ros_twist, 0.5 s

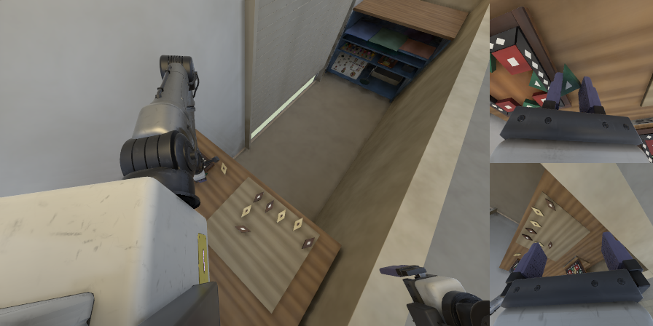R 480 -80 1244, 0 0 -100, 0 -100 0, 94. L 3 430 884, 0 0 -100, 19 -98 0, 30. Base. Camera 170 63 1668, 8 46 -88, 99 -16 0

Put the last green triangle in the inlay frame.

right_twist: {linear: {x: 0.000, y: 0.000, z: 0.000}, angular: {x: 0.00, y: 0.00, z: 0.00}}
right_gripper: {position: 0.094}
left_twist: {linear: {x: -0.140, y: 0.189, z: -0.001}, angular: {x: 0.00, y: 0.01, z: 0.54}}
left_gripper: {position: 0.000}
cmd_vel: {linear: {x: 0.000, y: 0.000}, angular: {z: 0.000}}
